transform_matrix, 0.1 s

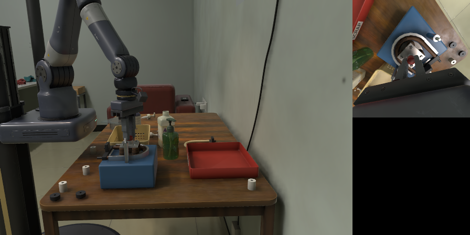R 364 -206 151, 0 0 -100, -51 -86 0, 20. Base. Camera 505 -1097 414, 2 97 -23, 100 -2 -2
matrix: 0.863 -0.506 -0.001 0.364 -0.506 -0.863 -0.001 -0.206 0.000 0.001 -1.000 0.151; gripper: 0.020
base: 0.000 0.000 0.000

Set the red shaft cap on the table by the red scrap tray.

matrix: 0.862 -0.506 0.001 0.364 -0.506 -0.862 -0.001 -0.207 0.002 0.001 -1.000 0.154; gripper: 0.000
